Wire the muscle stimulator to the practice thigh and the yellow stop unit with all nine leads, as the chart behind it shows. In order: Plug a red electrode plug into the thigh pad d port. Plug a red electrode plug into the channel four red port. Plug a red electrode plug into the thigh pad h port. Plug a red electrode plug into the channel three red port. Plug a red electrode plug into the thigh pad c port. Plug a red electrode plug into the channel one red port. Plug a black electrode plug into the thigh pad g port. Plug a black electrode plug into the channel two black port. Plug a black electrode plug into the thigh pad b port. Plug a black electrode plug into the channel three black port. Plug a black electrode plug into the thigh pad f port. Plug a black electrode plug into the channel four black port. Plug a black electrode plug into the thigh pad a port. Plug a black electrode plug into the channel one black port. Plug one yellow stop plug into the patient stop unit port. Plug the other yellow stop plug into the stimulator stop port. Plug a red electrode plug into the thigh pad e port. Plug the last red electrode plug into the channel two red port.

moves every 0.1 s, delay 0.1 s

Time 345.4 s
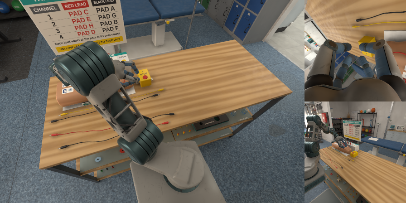C556 R478635379565567536436523573035t500473658i527500658m500527658r473500658e464557310 E482556

R515530492487494489500
R514537495487495490500
R513544497487496491500
R509544500489497493500
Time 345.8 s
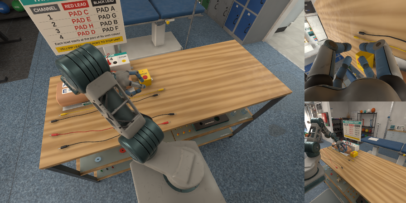C556 R485650376573562528437547562035t500473658i527500658m500527658r473500658e459563317 E482556

R506537500492498496500
R504524500495499498500
R502510501
hold
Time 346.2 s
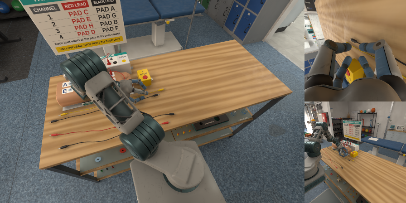C556 R488663376577559524439557555035t500473658i527500658m500527658r473500658e453572325 E482556

hold
R502500500
R514501503
R528502506500500501500e514494506
